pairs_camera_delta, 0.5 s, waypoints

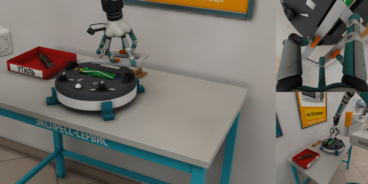R -63 -146 1481, 14 85 52, 68 -46 57, 70, tips 0 -47 146, 100 -32 140, 30 46 147, -16 23 142, -96 -32 143. Base. Camera 1561, 1 -90 -44

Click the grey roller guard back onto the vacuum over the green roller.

position x=-82 y=+18 z=+50 rotation rx=-5.1 ry=-3.6 rz=+7.8 grip=-15 thumb thumb_x=+0 thumb_y=+21 thumb_z=-6 index index_x=+0 index_y=+0 index_z=+0 middle middle_x=-12 middle_y=-29 middle_z=-7 ring ring_x=+0 ring_y=+0 ring_z=+0 little little_x=-4 little_y=-1 little_z=-3 | base forward=+0 left=+0 turn_left=+0.0
